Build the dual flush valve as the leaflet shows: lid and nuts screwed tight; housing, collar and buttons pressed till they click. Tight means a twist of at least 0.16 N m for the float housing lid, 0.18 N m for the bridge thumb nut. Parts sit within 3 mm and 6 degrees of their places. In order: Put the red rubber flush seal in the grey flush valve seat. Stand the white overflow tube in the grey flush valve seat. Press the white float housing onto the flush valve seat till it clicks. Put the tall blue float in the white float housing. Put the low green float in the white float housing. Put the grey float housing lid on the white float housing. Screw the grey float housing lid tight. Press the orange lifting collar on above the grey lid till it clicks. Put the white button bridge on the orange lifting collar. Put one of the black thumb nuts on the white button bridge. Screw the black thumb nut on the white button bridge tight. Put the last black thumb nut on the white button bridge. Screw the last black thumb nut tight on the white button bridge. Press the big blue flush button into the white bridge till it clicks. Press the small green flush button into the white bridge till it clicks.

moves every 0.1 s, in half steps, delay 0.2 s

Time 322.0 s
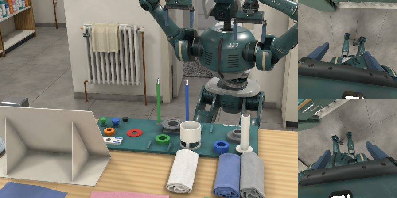C523 R532633765500600499409500542110e498614822 L605646733500600501409500542110e673625735

hold
R500496500 L500496500
R500486500e500488500 L500488500e500488500
R500474500e500472500 L500474500e500472500
R500464500e499460502 L500462500e500460500
R500454500e500456500 L500454500e499456502
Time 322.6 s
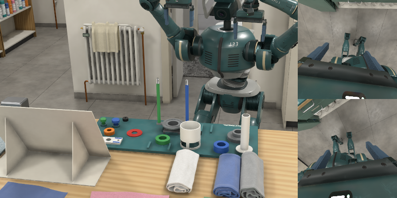C523 R532631765500600499409500542110e498613821 L605644733500600501409500542110e673624735

R500446500e504456497 L500448500e497454501
R500448500e504456497 L500448500e497456501
R500456500e501458498 L500454500e498456499
R500460500e500458500 L500458500e500458500
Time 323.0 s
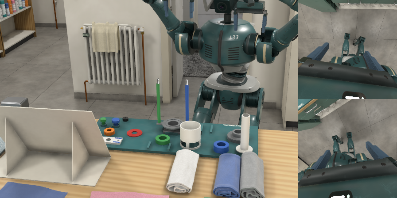C523 R532621765500600499409500542110e499604821 L605633733500600501409499542110e672615735

R500460500e502458501 L500460500e500458500
R500460500e500460500 L500462500e500460500
R500460500e498460499 L500462500e500460500
R500460500e498460499 L500460500e500460500
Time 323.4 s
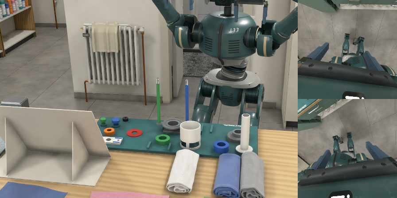C523 R532612765500600499409500542110e499595821 L605624733500600501409500542110e672606735

R500458500e500458500 L500458500e500458500
R500458500e500458500 L500458500e500458500
R500460500e500458500 L500458500e500458500
R500460500e500458500 L500460500e500460500
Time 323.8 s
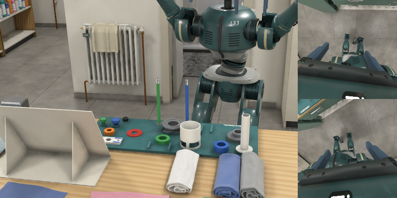C523 R532602765500600499409500542110e499584821 L605614733500600501409500542110e672595735

R500464500e497460501 L500464500e503460499
R500472500e494462503 L500472500e505464498
R500484500e496476503 L500484500e504478497
L500496500
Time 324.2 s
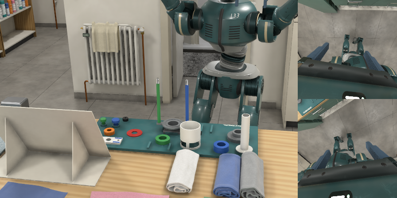C523 R532595765500600499409500542110e499577821 L605607733500600501409500542110e672588735

hold
hold
hold
hold
R500500500 B502499501
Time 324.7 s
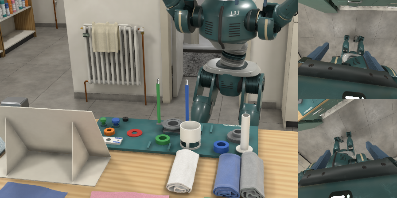C523 R532593765500600499409500542110e498575822 L605606733500600501409500542110e673586735

B509495504
B520489509
B530483513
B539479517
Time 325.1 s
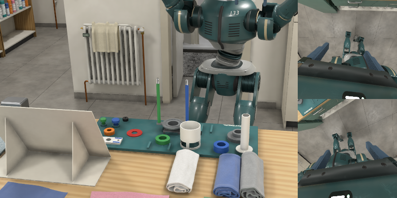C523 R530593762499600499409500541110e495574818 L604606732500600501409499541110e670586733

B547475521
B553472524
B557470525
B559469526
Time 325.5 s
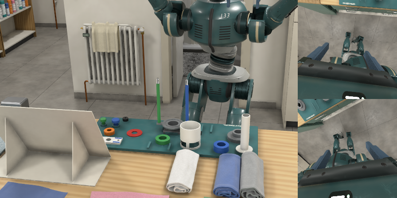C523 R518593747500600499407500536110e483575804 L593606720500600501407499537110e662586727

B559469526
B556470525
B553473524
B547475521
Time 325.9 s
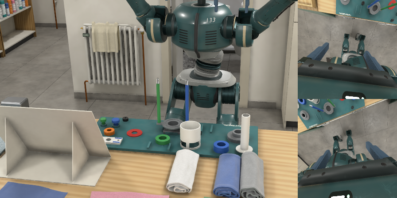C523 R499594720500600499404500528110e457575772 L576606700500600501404500528110e643586712

B540479518
B532483514
B522488510
B512493506
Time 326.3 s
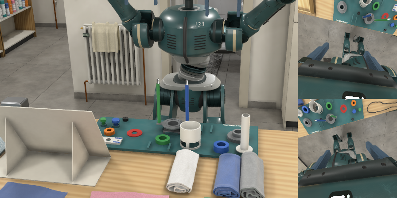C523 R490594704500600499403500523110e447575755 L568606688500600501403500523110e635586704

hold
hold
hold
hold
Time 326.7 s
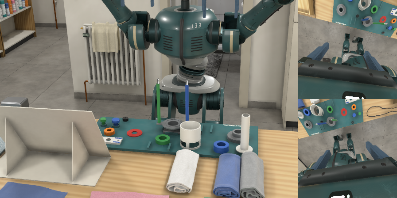C523 R488593700500600499402500522110e442575748 L566606684500600501402500522110e631586700

hold
hold
hold
R501520498500500500468 L500520496
R498544495 L499542488
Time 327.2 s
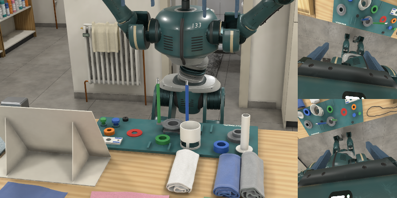C523 R488593700500600499402500522110e442575748 L566606685500600501402500522110e631586701

R496568486 L499562472
R494584477e472522492 L501574455
R492594469e474524489 L505580439
R490598463500498500500e475528480 L509580432
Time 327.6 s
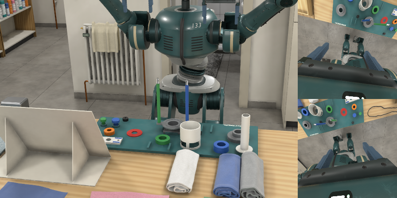C523 R487602699500600499402500522088e439577747 L566614682500600501402500522110e633589698

R488598458500494500500e478532473 L513578428
R488598455500492500500e482532470 L520574424
R488598455500490500500e484534467 L525572423
R489596456498488499500e486534466 L527570424
